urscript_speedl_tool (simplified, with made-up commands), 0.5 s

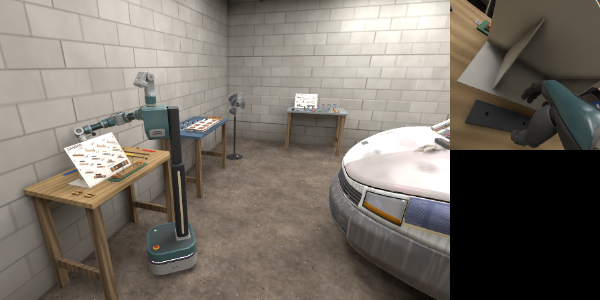R -1040 686 1760, -2 100 -5, 84 -1 -55, 64, tips 15 8 124, 24 86 126, 7 86 126, -10 40 66, -21 39 60. Base. Camera 768, 0 33 94, 100 0 0

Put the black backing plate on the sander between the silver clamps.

speedl(in_tool([-0.001, -0.008, 0.055, -0.02, 0.00, -0.14]), a=5)
rq_move(85)
set_thumb([0.000, 0.000, 0.000])
set_index([0.000, 0.000, 0.000])
set_middle([0.000, 0.000, 0.000])
set_ring([0.000, 0.000, 0.000])
set_little([0.000, 0.000, 0.000])
set_base([0.000, 0.000, 0.000])
